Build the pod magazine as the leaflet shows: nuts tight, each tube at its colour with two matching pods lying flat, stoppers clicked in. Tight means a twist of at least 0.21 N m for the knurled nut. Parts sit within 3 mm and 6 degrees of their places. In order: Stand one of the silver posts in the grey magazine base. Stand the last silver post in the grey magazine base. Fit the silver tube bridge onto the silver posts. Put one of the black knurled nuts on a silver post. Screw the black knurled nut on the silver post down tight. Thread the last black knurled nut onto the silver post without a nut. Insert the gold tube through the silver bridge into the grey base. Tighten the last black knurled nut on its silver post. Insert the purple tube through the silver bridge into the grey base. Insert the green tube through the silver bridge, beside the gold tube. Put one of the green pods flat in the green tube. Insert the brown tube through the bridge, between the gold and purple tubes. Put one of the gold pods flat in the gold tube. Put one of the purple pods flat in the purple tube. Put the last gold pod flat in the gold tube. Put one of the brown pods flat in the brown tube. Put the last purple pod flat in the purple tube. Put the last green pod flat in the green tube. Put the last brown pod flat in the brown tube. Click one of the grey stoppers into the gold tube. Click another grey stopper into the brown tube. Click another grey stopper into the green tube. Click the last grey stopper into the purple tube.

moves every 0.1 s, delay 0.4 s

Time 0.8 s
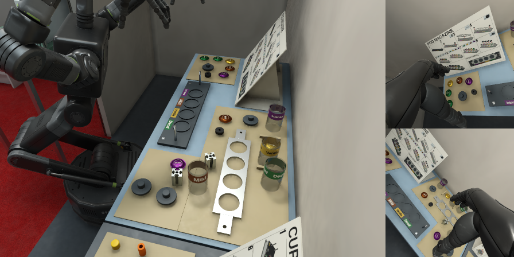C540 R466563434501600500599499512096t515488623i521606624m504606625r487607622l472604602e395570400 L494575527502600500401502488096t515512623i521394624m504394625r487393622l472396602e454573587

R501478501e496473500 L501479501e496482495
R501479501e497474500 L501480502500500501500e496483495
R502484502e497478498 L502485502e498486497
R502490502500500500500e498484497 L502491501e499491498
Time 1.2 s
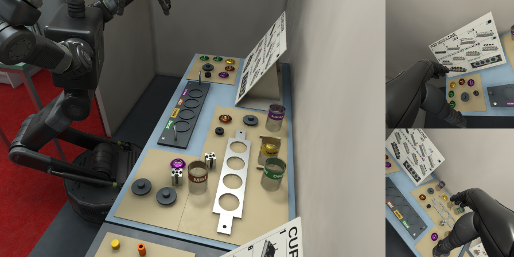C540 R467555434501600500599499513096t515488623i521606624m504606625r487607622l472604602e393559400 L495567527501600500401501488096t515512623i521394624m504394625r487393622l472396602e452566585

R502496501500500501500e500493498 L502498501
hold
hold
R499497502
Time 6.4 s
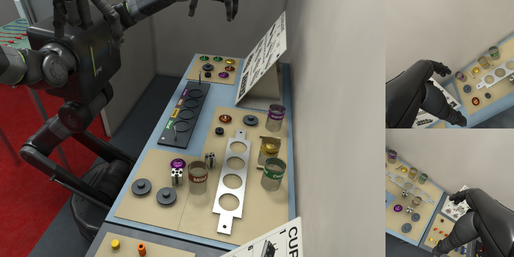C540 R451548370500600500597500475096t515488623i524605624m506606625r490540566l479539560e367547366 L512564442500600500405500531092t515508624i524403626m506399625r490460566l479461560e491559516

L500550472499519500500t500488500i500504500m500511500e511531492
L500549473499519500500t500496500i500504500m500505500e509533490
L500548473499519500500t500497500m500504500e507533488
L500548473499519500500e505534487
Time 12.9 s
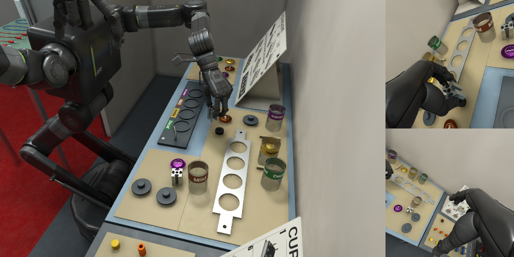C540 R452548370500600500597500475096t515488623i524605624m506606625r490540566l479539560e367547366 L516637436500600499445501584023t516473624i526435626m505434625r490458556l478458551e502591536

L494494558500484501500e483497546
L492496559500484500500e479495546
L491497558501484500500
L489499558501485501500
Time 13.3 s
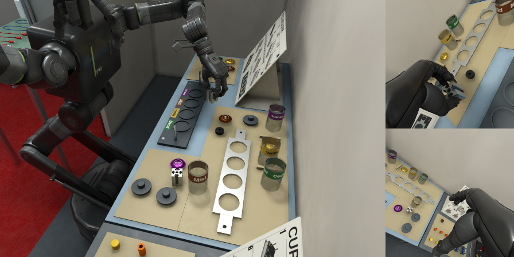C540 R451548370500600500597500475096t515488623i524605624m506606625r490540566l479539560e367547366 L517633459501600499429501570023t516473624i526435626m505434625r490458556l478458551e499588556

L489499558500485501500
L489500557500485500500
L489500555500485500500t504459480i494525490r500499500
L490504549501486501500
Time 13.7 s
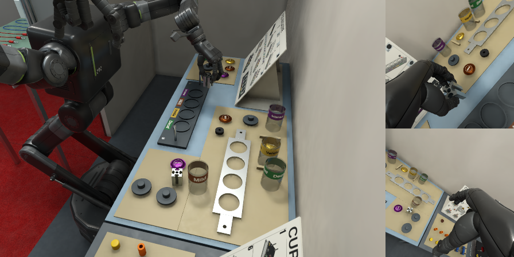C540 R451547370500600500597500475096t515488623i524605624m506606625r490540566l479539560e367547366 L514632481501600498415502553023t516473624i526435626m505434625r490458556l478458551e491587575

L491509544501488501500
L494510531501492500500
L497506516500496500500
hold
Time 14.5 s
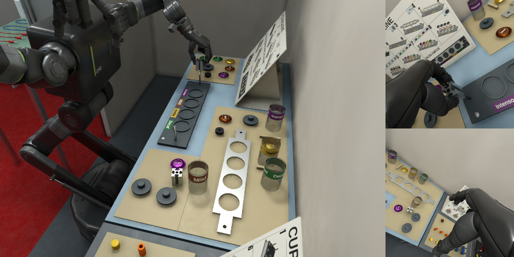C540 R451547370500600500597500475096t515488623i524605624m506606625r490540566l479539560e367547366 L506635517501600498403502522023t515472624i521434626m504434625r490457556l478458551e467592602

L501500500
hold
Lt503459481
hold
hold
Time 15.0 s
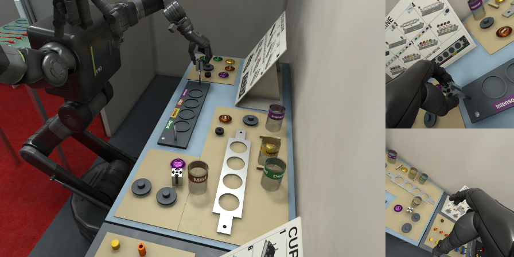C540 R451547370500600500597500475096t515488623i524605624m506606625r490540566l479539560e367547366 L507635517501600498402502522023t515472624i521434626m504434625r490457556l478458551e467592602

R500500499
R499503495501502500500
R497508488502505500500
R495515479503509501500
R493523471504512502500
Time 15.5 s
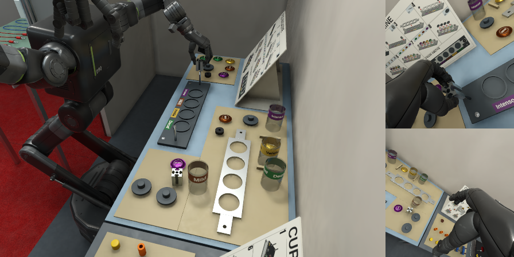C540 R451547370500600500597500475096t515488623i524605624m506606625r490540566l479539560e367547366 L507635517501600498403501522023t514473624i521434626m504434625r490457556l478458551e467592602

R492530465505515502500
R492539461506517502500e492530486
R493546460506518503500 Le500497500
R496554462507519504500
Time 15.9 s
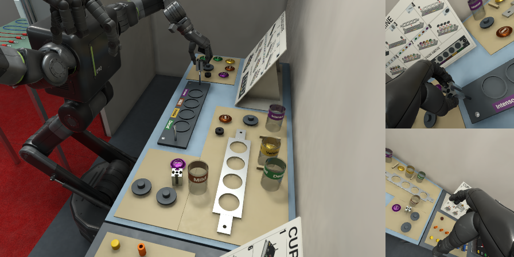C540 R450551366500600502595501469096t515488623i524605624m506606625r490540566l479539560e366550364 L507636517501600498403501522023t514473624i521434626m504434625r490457556l478458551e467592602

R501559467507518505500 L501499500t503459481
R507565474506517506500
R513567483504516506500e514545483
R520566492502514506500e520546484
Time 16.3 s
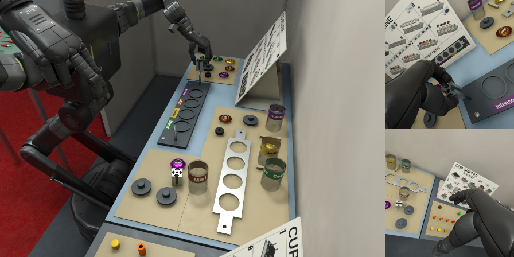C540 R447566351499599511586507449096t515488623i524605624m506606625r490540566l479539560e363562358 L507636517501600498403501522023t514473624i521434626m504434625r490457556l478458551e467592602

R527562501501511506500e527542486
R532557510499509505500e533540489
R535549518496507504500e537536491 Le501500500
R538540524494504501500e539530494
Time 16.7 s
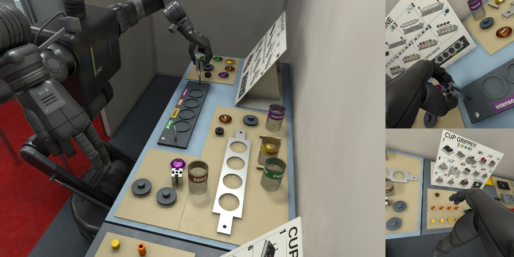C540 R448591340496598521570518431096t515488623i524605624m506606625r490540566l479539560e366580351 L507635517501600498403501522023t513473624i521435626m504434625r490457556l478458551e467592602

R539530528492502500500e542523497
R538525531492501499500e541519499
R535516531492500497500e537512501
R531511530492499496500e534509502
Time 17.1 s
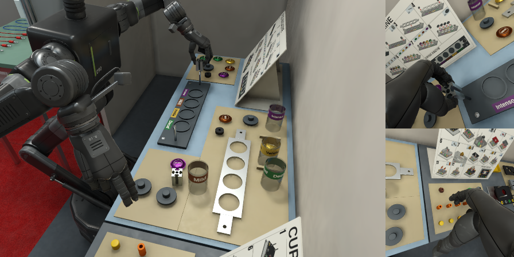C540 R460615343492597521559522422096t515488623i524605624m506606625r490540566l479539560e378596346 L507635517501600498402501522023t513473624i521435626m504434625r490457556l478458551e467591602

R526506527492499496500e529506502
R520503522494499496500e524503503
R515501517495499496500e518501503
R509500512497499497500e511501502
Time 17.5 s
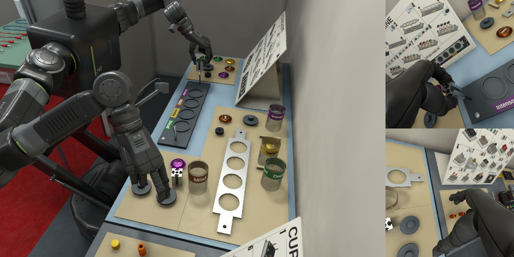C540 R475625354494599511557513419096t515488623i524605624m506606625r490540566l479539560e395604345 L507636517501600498402501522023t513473624i521435626m504434625r490457556l478458551e467591601

R504499506e505500501
hold
hold
hold
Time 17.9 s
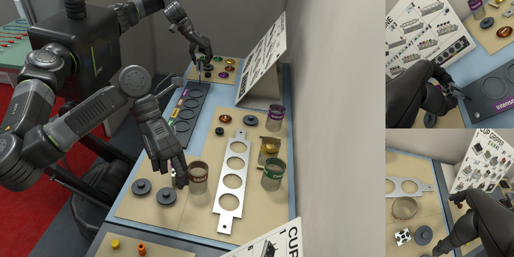C540 R485627363499600502559502419096t515488623i524605624m506606625r490540566l479539560e405605346 L507636517501600498403501522023t513473624i521435626m504434625r490457556l478458551e467592601

hold
hold
R499498501
hold
hold
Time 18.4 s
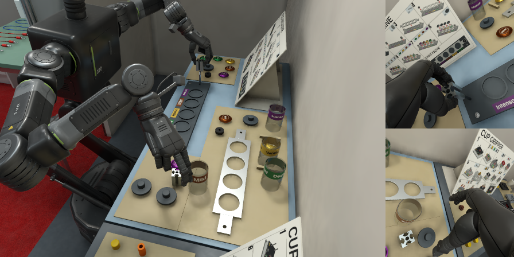C540 R486627364500600501559500419096t515488623i524605624m506606625r490540566l479539560e406605346 L507636517501600498402501522023t513473624i521435626m504434625r490457556l478458551e467592601

R499499500
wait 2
R500498506499506500500t500505501i500491501m500494500 L500500500499504500500
R500497512499513500500t500511501i500486501m500489500e520499504 L501501499498508501500
R501498517500517500500t500511501i500486500m500488500e526495506 L501502500
R501501517500518500500t500513500i500489500m500488500e523482505 L500503500
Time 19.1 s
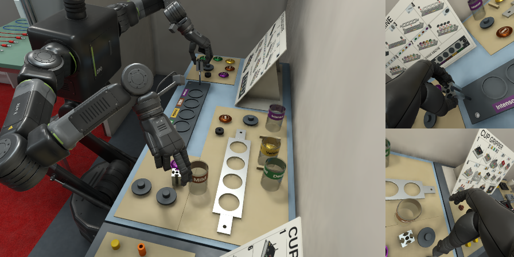C540 R486627364500600501559500420096t515488623i524605624m506606625r490540566l479539560e406605346 L507636517501600498403501522023t513473624i521435626m504434625r490457556l478458551e467592601

R501505516500518501500t500512500i500488500m500488500e518470503 L499503500
R500507515500518501500t500513500i500487500m500488500e517465504 L499504500
R499508515500518500500t500513500i500494500m500488500e518466507 L499503500
R499511515500519500500t500504500i500495500m500495500e520473509 L499505501
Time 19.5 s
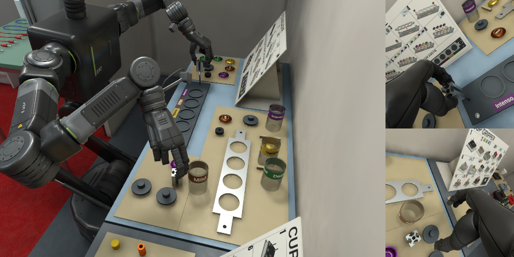C540 R486627369500600500544500410079t515499624i524590625m506595625r490540566l479539560e412605348 L507636516500600497404501529023t513473624i521435626m504434625r490457556l478458551e466592603

R500516515500519500500t500503500m500495500e521480510
R500524514500517501500t500498500i500499500m500499500e522489511
R500535512500513501500t500510499i499495499m500494499r500500499l500500499e519493510
R500541508500509500500t500501500i500499500m500498500r500499500l500501500e515496508
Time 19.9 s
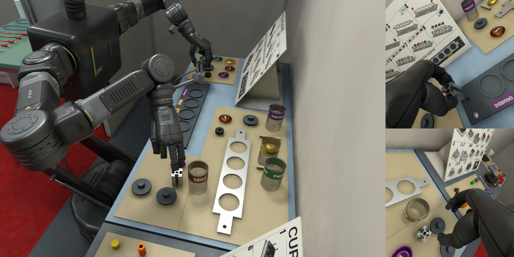C540 R486630375500600500521500402050t515514624i524578625m506580625r490540566l479539560e420593350 L507638516500600496404501529023t512473624i521435626m504434625r490457556l478458551e466593603

R499530504500505500500t500508499i500496499m500496499r500500499e509497505
Rt500498500i500502500m500501500r500500501l500500501
hold
Ri500503501
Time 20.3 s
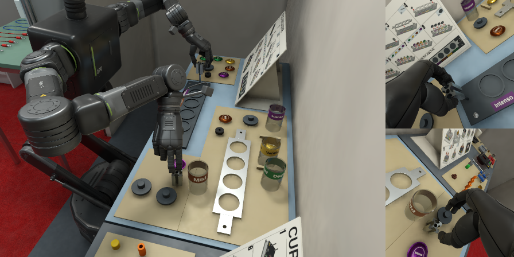C540 R487642380499600500499500400043t515518624i523575625m506576625r490540566l479539559e428587354 L507639516500600496404501529023t513473624i521435626m504434625r490457556l478458551e465593603

hold
R500506500 L499506500
R500517501500499499500e502499501 L499518500501498499500
R499523501e503498502 L500529499501496499500
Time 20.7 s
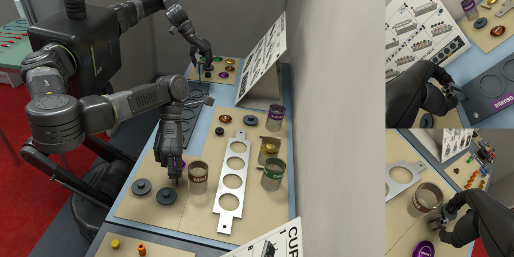C540 R487647380499600500496500400043t515518624i523575625m506576625r490540566l478539560e430586355 L507639516500600496404501529023t513473624i521435626m504434625r490457556l478458551e465593603

R499519501 L499535500502495500500
R500512500 L500530500501496500500
R500506500 L500520500
L500510500
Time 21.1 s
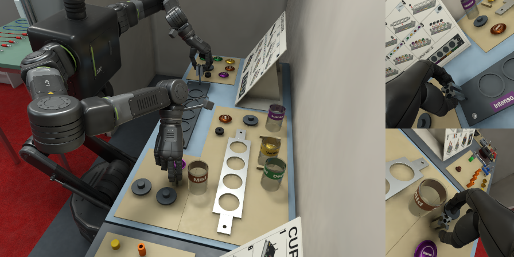C540 R487652381500600500497500400044t515517624i524577626m506576625r490540567l478539560e431586355 L507643516500600497404501527023t512473624i521435626m504434625r490457556l478458551e466594603

Lt506458480
hold
L500500500501500500500
hold
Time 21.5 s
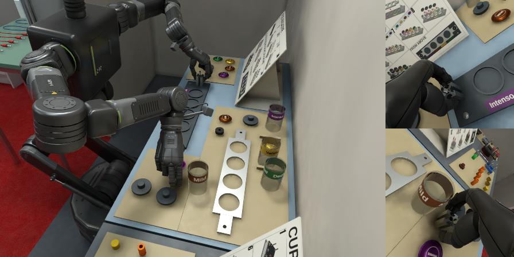C540 R487656381500600500497500400044t515517624i524577626m506576625r490540567l478539560e432587356 L507654516500600498403501523023t512473624i521435626m504434625r490457556l478458551e468597601

hold
Rt500503501i500497500m500498501 Lt504467487i500519493m501515493
Rt500505501i500494500m500496501 Lt501488497i500506498m500505498
Rt500505500m500495500 Lt500501500i499500500m499500500
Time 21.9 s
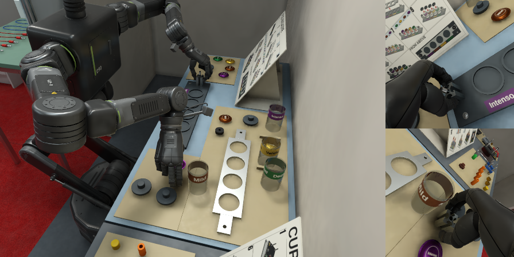C540 R487656381500600500497500400044t515517624i524577626m506576625r490540567l478539560e432587356 L507654516501600499403501523023t512473624i521435625m504434625r490457556l478458551e469598601

R499499500t500506500i500494500m500494500 Lt500501500i499498500m499499500
Rt500506500i500494500m500494500 Lt500501500i499498500m500498500
Ri500494500m500495500 Lt500501500i500497500m500497500
Rt500505500i500494500m500494500 L499500500t501505500i500494500m500494500r500501501l500501501
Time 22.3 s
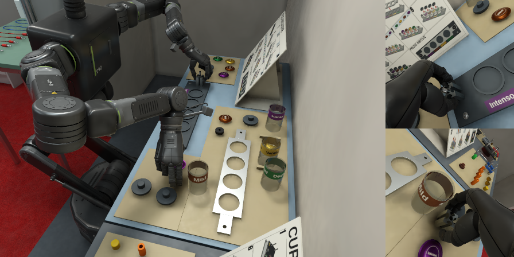C540 R487656381500600500497500400038t515520625i524573626m506573626r490540567l478539560e432587356 L507654516501600499403501523025t512474624i522435625m505434625r490457556l478458551e469598601

Rt500509498i500495499m500496499r500500499l501500499 L499496500t502509499i501491500m501490500r500500503
Rt502526491i498488496m500489495r500500497l501500497 L501479502500499500500t503507500i502493500m502493500r500502506l501502505
R499498500t505541482i497481493m499482491 L503461504t502503500m502497500r500501504l501501504
R499494500t506544478i497478491m499479489r500500497l501500497 L507452509500499500500t501499500r500503504l501502504
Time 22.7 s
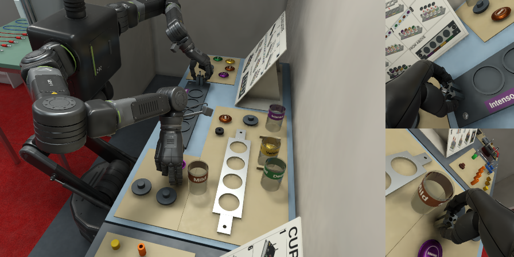C540 R487656381500600500497500400028t515525625i524567626m506567626r490540567l478539560e432587356 L507655516501600499403501523030t512477624i521432626m504431625r490457556l478458551e469598600

R499488500i497476491m499478490r500500497l501500497 L511454514500498500500i501499500r500502504l500501504
R499477500r500500497e497481501 L516461519500497500500l500500504
R499468500r500500497l500500498e496475502 L518468521500497500500
R500474500t505542479r500500497l500500498 L520474523500497500500r500499501
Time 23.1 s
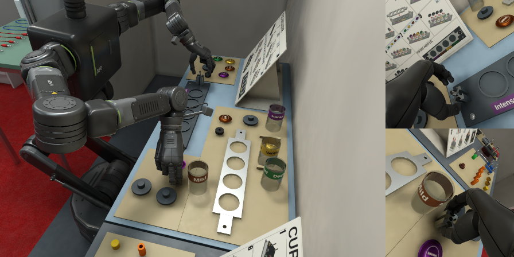C540 R487656381500600500497500400024t515528624i523566626m506566625r490540564l479539558e432587356 L508645517501600499402501522045t514484624i523424626m506423625r490459561l478460555e468596601

R499488500 L520477524501496500500r500499501
Ri497476490r500501497l500501498 L521479525501496500500
L522480525501496500500
R500499500 L523480526500496500500
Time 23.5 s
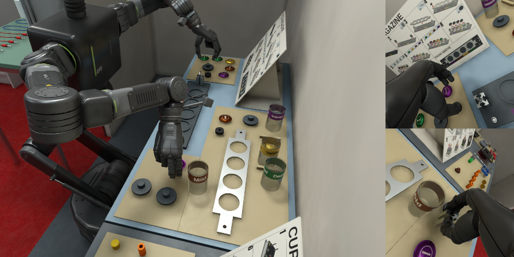C540 R487647381500600500497500400023t515528624i524566626m506566625r490540560l479539555e431581356 L515630525500600499402501518044t515483624i524423626m506424625r490461565l478461559e464592604

Rr499501499l500501499 L522482525500496500500
L522486525500496500500
L520490523501497500500
Rt506543479i495477491m499478489r500502499l500501499 L513494516501498500500
